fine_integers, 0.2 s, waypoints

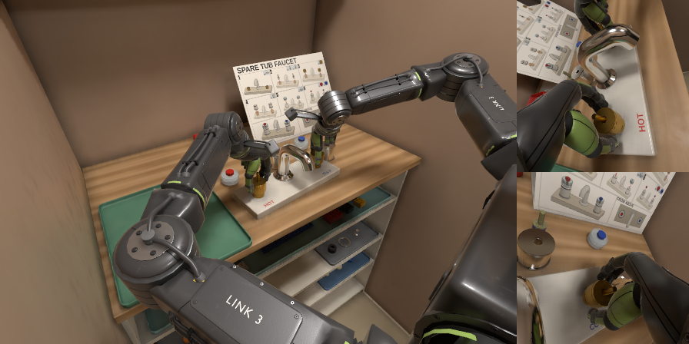R 514 -269 63, -1 0 -100, 65 -76 0, 47, tips 15 15 124, 24 77 125, 5 78 126, -10 43 56, -22 42 51. L 538 -40 67, -1 1 -100, -29 96 1, 48, tips 14 -15 125, 23 -79 126, 7 -77 126, -10 -41 57, -22 -42 51. Base. Camera 111 354 505, 60 -56 -57, -69 -72 -1
51436,-26932,6328,-29503,-10791,91,4733,1470,1507,12433,2423,7694,12530,544,7786,12554,-1035,4291,5600,-2202,4202,5074,53826,-4014,6717,4521,-31051,-191,4823,1440,-1480,12451,2337,-7885,12602,657,-7721,12565,-1023,-4125,5664,-2205,-4171,5101,0,0,0

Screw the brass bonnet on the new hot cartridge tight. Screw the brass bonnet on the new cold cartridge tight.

51429,-26985,6202,-27110,-15867,95,5509,1482,1160,12430,2423,8094,12530,631,8172,12551,-1035,4091,6000,-2202,4002,5473,53815,-4071,6609,10095,-29681,-194,5629,1506,-1151,12447,2337,-8185,12602,657,-8221,12565,-1026,-4047,6237,-2205,-3971,5501,-6,-3,-1
